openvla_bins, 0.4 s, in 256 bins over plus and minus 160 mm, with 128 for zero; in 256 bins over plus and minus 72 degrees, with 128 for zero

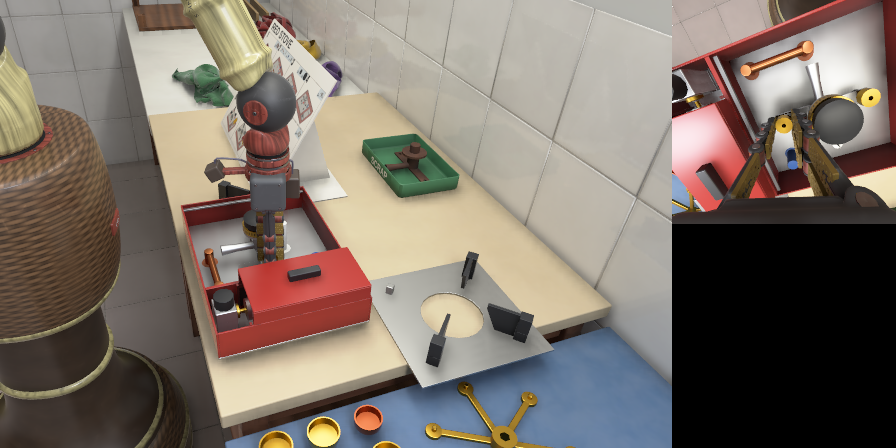R -110 56 905, -5 81 58, -9 -59 81, 24. Base. Camera 632, 5 -81 -58

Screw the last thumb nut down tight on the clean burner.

128 128 128 123 201 181 39 128 128 128
